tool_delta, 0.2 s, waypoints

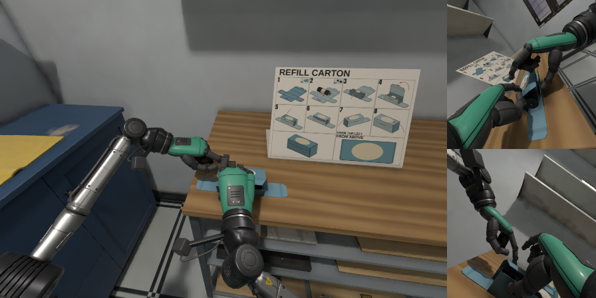R 3 349 344, -2 53 85, -1 -85 53, 52, tips 15 1 124, 15 92 125, 6 44 75, -10 40 66, -21 39 60. L -54 383 391, 35 94 5, -93 35 -12, 0, tips 33 -78 95, 29 -110 121, 6 -41 64, -10 -38 59, -22 -37 55. Base. Camera 427, -1 61 79, 100 2 0

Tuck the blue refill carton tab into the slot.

R498507506502501499499t500500500i500500500m500500499r500500500l500500500 L499500500500500500500t500499499i500502501m500500500r500500500l500500500 B500500500
